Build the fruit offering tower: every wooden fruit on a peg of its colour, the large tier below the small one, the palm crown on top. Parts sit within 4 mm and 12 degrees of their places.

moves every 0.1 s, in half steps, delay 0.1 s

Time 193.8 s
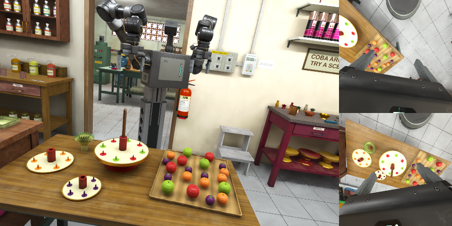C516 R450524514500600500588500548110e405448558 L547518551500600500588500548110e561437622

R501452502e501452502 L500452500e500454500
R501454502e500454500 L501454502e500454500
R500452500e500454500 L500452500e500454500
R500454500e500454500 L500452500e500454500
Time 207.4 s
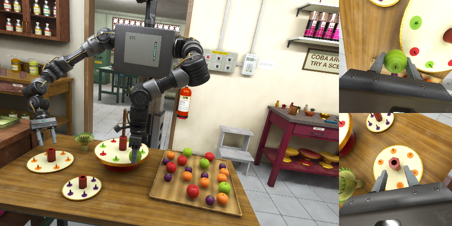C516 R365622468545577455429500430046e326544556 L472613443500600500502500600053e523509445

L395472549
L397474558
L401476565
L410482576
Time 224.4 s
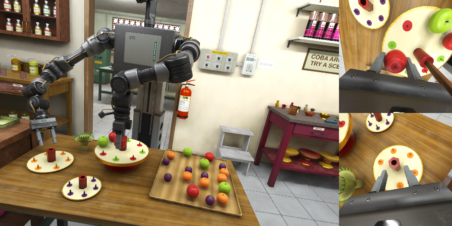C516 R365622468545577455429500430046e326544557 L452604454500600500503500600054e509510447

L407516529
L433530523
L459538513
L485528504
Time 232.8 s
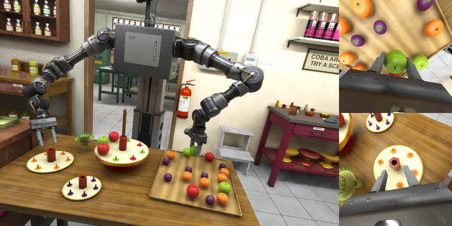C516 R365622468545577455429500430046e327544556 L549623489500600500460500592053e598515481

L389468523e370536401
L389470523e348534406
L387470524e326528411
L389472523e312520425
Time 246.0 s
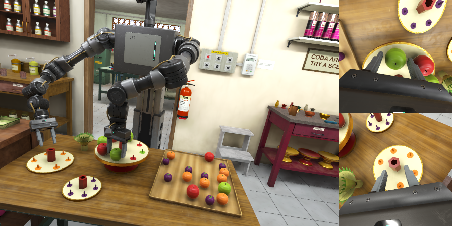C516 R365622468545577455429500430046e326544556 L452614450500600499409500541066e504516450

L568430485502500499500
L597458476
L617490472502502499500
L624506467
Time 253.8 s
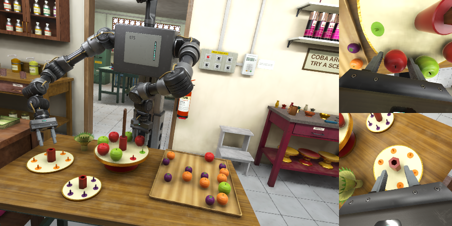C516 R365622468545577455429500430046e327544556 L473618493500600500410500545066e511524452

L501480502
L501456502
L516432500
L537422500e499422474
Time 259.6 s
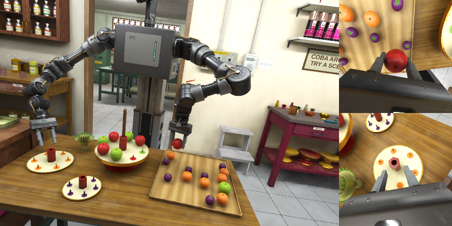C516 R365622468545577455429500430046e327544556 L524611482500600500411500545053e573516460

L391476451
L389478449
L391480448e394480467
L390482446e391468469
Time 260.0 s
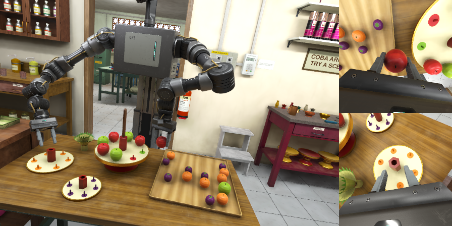C516 R365622468545577455429500430046e327544556 L502607472500600500410500544053e551513450

L392492449e391466476
L396508451e400484487
L414524460e421508499
L444538474e447524505
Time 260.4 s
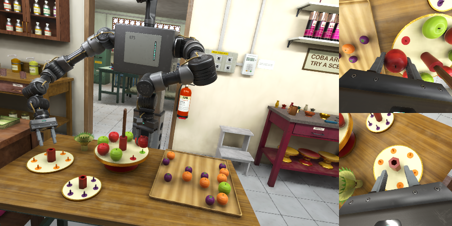C516 R365622468545577455429500430046e327544556 L481604462500600500410500544053e530508445

L473534486
L493520495
L499506498498500501500
hold
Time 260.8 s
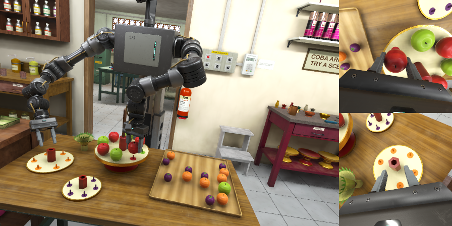C516 R365622468545577455429501430046e327544556 L471610457500600500410500544053e522512446

hold
L501516502
L501534502
L501542502
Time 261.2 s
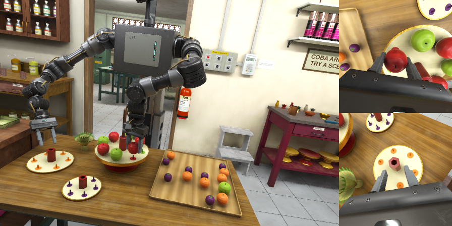C516 R365622468545577455429500430046e327544556 L470611457500600500410500544053e522513446

L500534500
L500520500
hold
L500500500
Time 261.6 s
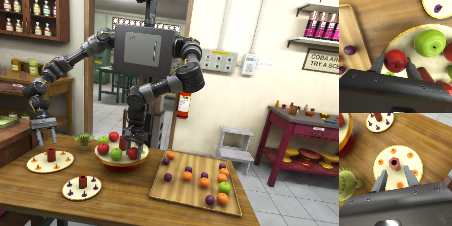C516 R365622468545577455429500430046e327544556 L471618457500600500410500544053e522517448

hold
hold
L500500500500500500514
hold
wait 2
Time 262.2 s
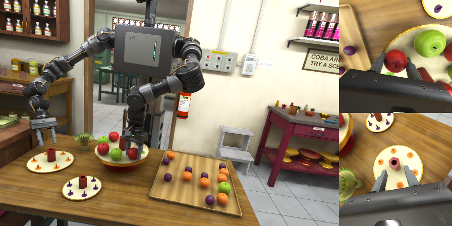C516 R365622468545577455429500430046e327544556 L470618457500600500410500544056e522517448

hold
hold
L501488502
L500464500
L510438497
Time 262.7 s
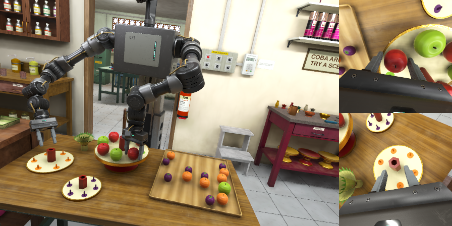C516 R365622468545577455429500430046e327544556 L471618457500600500410500544067e522517448

L529422494
L558432491
L588454484
L611482480
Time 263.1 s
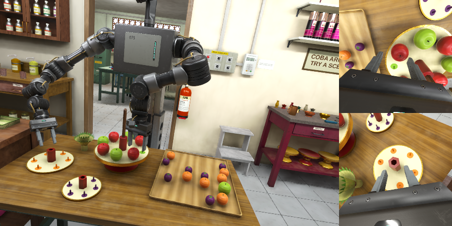C516 R365622468545577455429501430046e327544556 L475605456500600499410500544067e528508445

L618498476e614482514
L617510478e609486521
L615512479
L615514479
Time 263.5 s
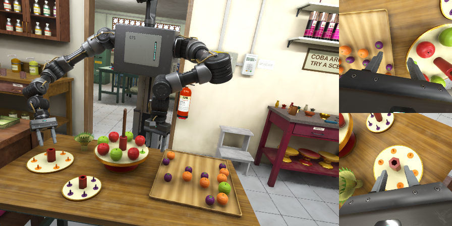C516 R365622468545577455429500430046e327544556 L497603452500600500410500544067e550504447

L615516479
L617518478
L615518479
L615518479e580490548
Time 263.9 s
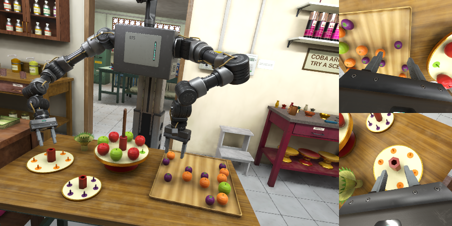C516 R365622468545577455429500430046e327544557 L520606447500600500410500545067e571503455

L617520480e571490547
L615520479e561492545
L615522479
L614524477
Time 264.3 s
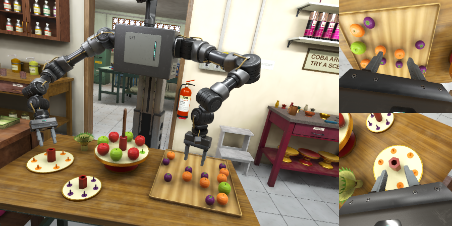C516 R365622468545577455429500430046e327544556 L543610443500600500410500545067e585502464

L614528480
L610534481
L604540481
L586548485
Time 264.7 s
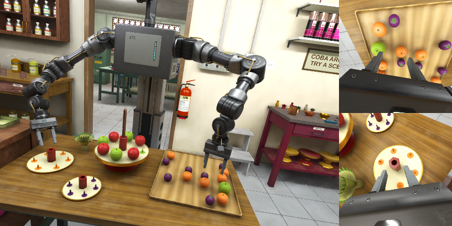C516 R365622468545577455429500430046e327544556 L565616439500600500410500544067e594502472

L562554490
L535546494
hold
hold
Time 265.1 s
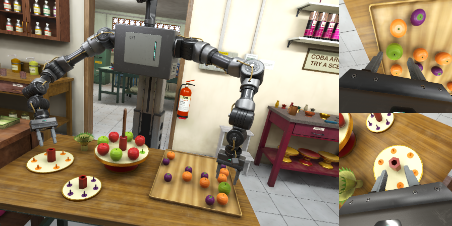C516 R365622468545577455429500430046e327544556 L579626437500600500410500545067e593508473

L497498500
hold
L500504500
L500528500
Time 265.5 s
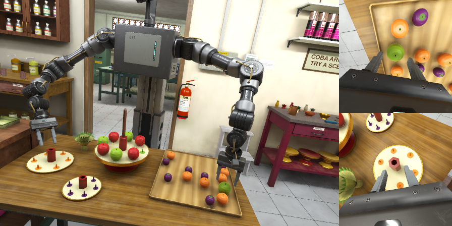C516 R365622468545577455429500430046e327544556 L579626437500600500410500544067e593508473

L499552498
L498562501
L499554498e469536485
L500534500
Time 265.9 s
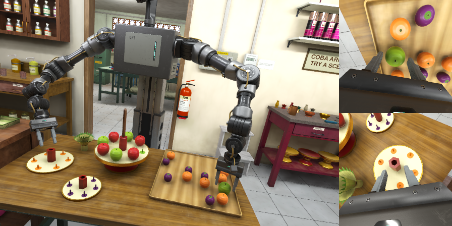C516 R365622468545577455429500430046e327544556 L579634436500600500410500544067e589514471

hold
hold
hold
hold
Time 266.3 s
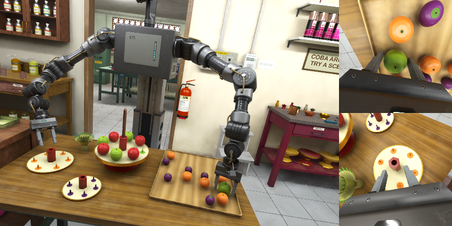C516 R365622468545577455429500430046e327544556 L579639436500600500410500544067e586516470

L500500500500500500460
L500500500500500500460
L500500500500500500460
L498500501500500500460
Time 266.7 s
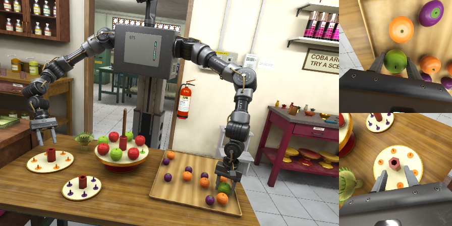C516 R365622468545577455429500430046e327544556 L579638436500600500410500544055e587516470

L498500501500500500490
L500500500500500500490
L500486500500500500490
L497462503
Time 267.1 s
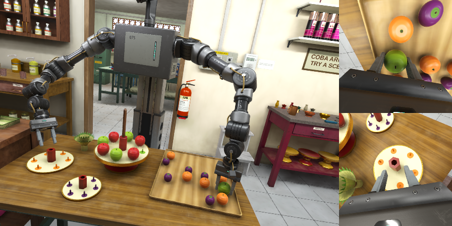C516 R365622468545577455429500430046e327544556 L579638436500600500410500544054e586516470

L478440508
L449428520
L418432530
L402440535
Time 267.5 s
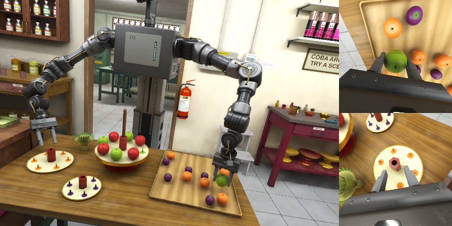C516 R365622468545577455429500430046e327544556 L572627439500600499410500544054e591509472

L393452540
L390458540
L390464543e467492467
L389466541
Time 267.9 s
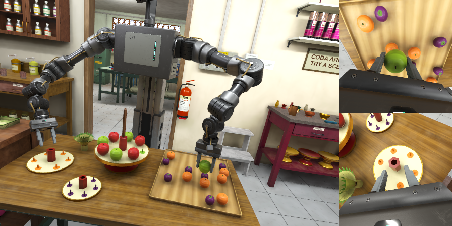C516 R365622468545577455429500430046e327544556 L552618447500600499410501544054e591505470

L387468543
L387470543
L387470543
L385470544
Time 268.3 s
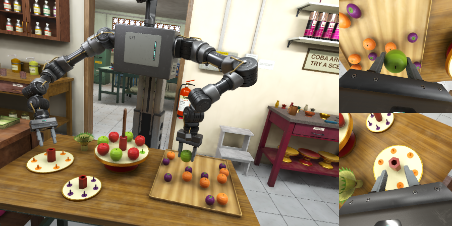C516 R365622468545577455429500430046e327544556 L530611455500600499410500544054e581506462

L387472543e400504446
L385474544
L385478544
L384482545
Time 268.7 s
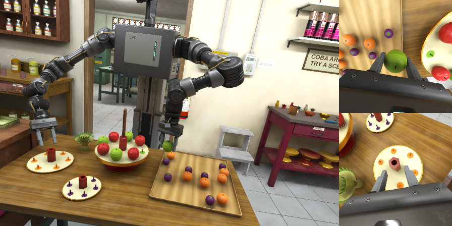C516 R365622468545577455429500430046e327544556 L507606463500600499410500545054e562507452

L387490546
L391504542
L409520535e393524494
L438536523
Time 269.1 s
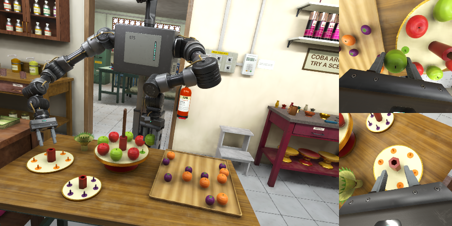C516 R365622468545577455429500430046e327544556 L485605472500600500410500544054e537510446

L469536513
L490522506
hold
hold
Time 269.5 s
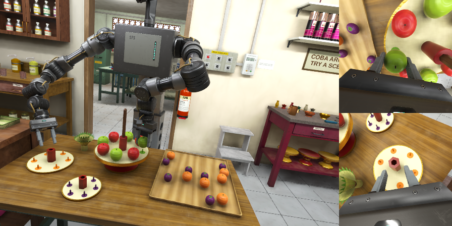C516 R365622468545577455429500430046e327544556 L479611474500600500410500544054e527515447

hold
R509516492 L500516500
R520530483 L500534500
R531544474 L502542499
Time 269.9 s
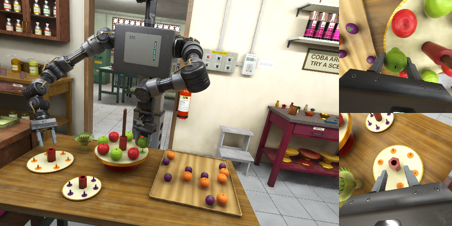C516 R365623468545577455429500430046e327545556 L479611474500600500410500544054e527516447

R530546470 L502534499
R528544474 L500520500
R519532482498500501500
R511518491 L500500500
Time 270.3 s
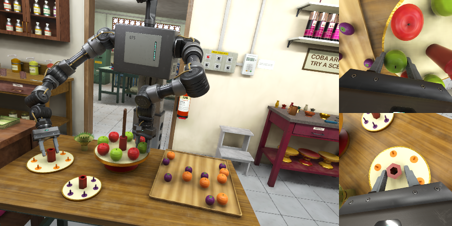C516 R372632462545577455429501430046e333550549 L479618474500600500410500544054e527521449

hold
hold
hold
R500500500500500500460 L500500500500500500513
R500500500500500500460
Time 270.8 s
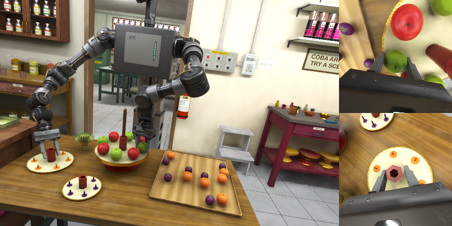C516 R373634461545577454429500430046e335552548 L479618474500600500410500544054e527521449

R500500500500500500460
hold
R500498500500500500467
hold
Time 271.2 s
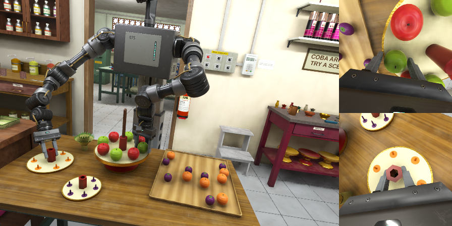C516 R373634461545577454429500430032e335552548 L479618474500600500410500544067e527521449

R500486500 L501488502
R500464500 L501464502
R503434500 L509442505500502500500
R507410502500496500500 L523426515500506500500
R513396503500494500500 L547440534502512499500
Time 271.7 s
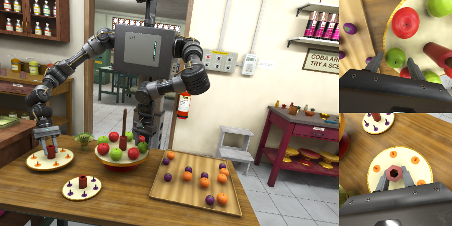C516 R372630461545577454429500430032e333549549 L479614474500600500410500545067e528517447

R521388503500490500500 L572468549502520499500
R532386504500490500500 L590504560502526499500
R541390502502488499500 L594530562500528500500e568538519
R549392503500488497500 L590546560500528500500e574550526
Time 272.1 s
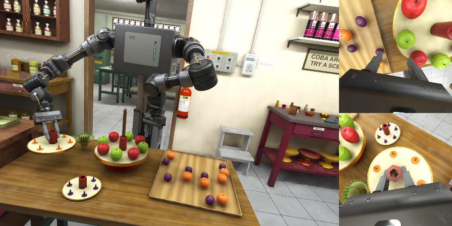C516 R375610462547577456432500427032e326541550 L490605481500600500415500553067e536514447

R558396504499486498500 L589556559500528500500e582556538
R568402506500486500500 L580564555500528500500e590558545
R576408507500486500500 L577570551500526500500
R582416507502488499500 L562570539500522500500
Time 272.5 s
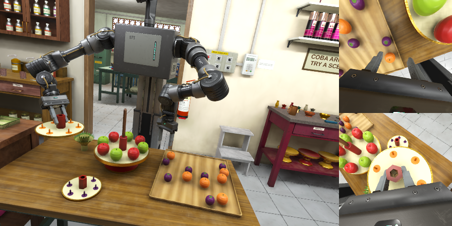C516 R387587463551577461439500421032e323535544 L509615494500600500429500570067e551524454

R587420508502488499500 L544564528500516500500
R592424507500486500500 L523548515
R593426508500486500500e521462420 L508524506
R594430510499486498500e520444418
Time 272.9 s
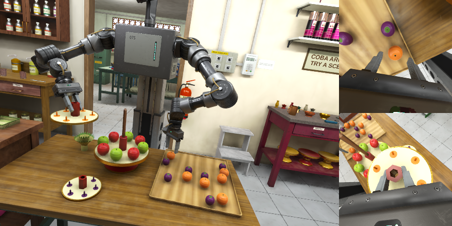C516 R404571464554577465446500416032e327531532 L519628500500600500437500578067e565533464

R594434512502486499500e523434415
R599438516502484499500e534440414 L500500500
R602442519500484500500e547448413
R605450522500486500500e557448416
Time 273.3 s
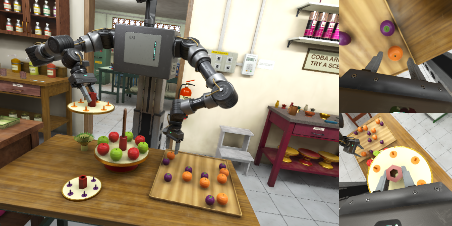C516 R422558466557577471454500411032e332520515 L518629501500600500437500578067e566533464

R608460526500486500500e567454418
R605476529500486500500e576470426
R604490530499488498500e579488436
R584510526499492498500e564494454
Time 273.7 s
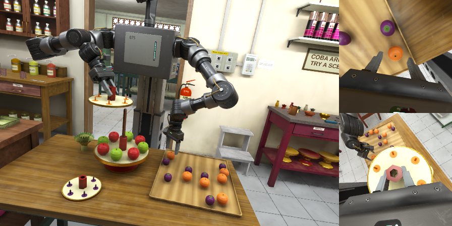C516 R443550471559577476463500407032e345511499 L519629500500600500437500578067e566533465

R558528519e543502474
R529530510500498500500
R509518505
hold
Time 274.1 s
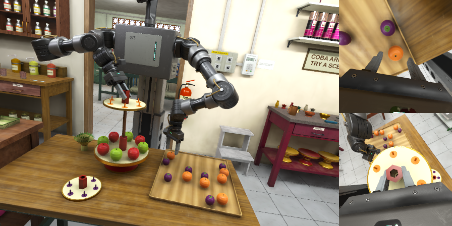C516 R456554475560577478466500406032e354512492 L519629500500600500437500578067e566533464

hold
L500500500
R500502500 L500504500500502500492
R499512498 L499524498
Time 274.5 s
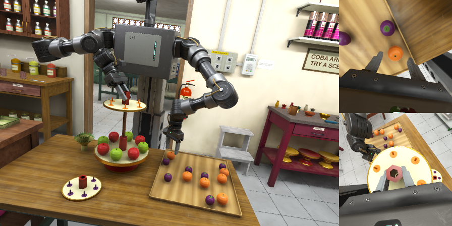C516 R456554475560577478467500406032e355512492 L519629500500600500437500578067e566533464

R499524498 L497546500
R500530500 L498554501
R501532502 L498548501
R500538503 L500528500
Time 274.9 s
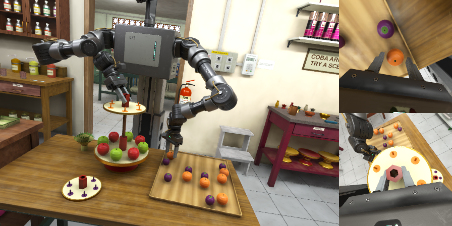C516 R456558475560577478467500406032e355516493 L518635500500600500438500578059e566537467

R498548501 L500512500
R498564501
R498580501
R500592500
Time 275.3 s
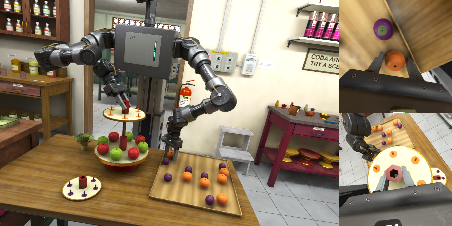C516 R456568475560577479467500406032e354524497 L518640500500600500438500578059e566539469

R500598500
R498590501
R498576501
R498558501
